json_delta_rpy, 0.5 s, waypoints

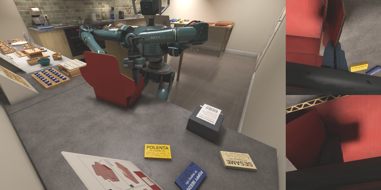R 470 -90 15, 8 0 -100, -2 100 0, 0. L 463 129 141, 16 15 -97, -3 99 15, 2. Base. Camera 979 461 480, -71 -40 -58, -49 87 -1

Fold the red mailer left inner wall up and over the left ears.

{"right": {"position": {"x": 0.4, "y": -1.0, "z": -8.0}, "rotation": {"roll": 0.1, "pitch": 0.0, "yaw": 0.0}}, "left": {"position": {"x": -0.1, "y": -41.1, "z": -4.6}, "rotation": {"roll": 16.1, "pitch": 0.3, "yaw": -1.3}, "grip": 0.00}, "base": {"forward": -0.1, "left": 0.1, "turn_left": 0.0}}
